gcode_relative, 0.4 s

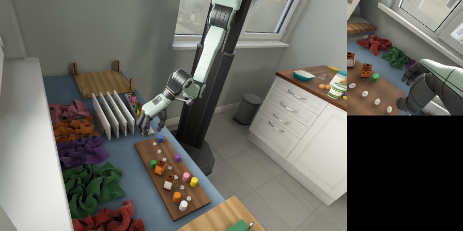R 644 -88 132, 6 3 -100, 78 -63 3, 47, tips 19 23 148, 31 89 150, 8 89 150, -13 49 80. Base. Camera 1262 152 709, -79 -20 -58, -36 92 17

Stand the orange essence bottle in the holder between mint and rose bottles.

G91 G1 X81.4 Y73.3 Z-4.2 A-2.6 B1.8 C25.9 S47.7
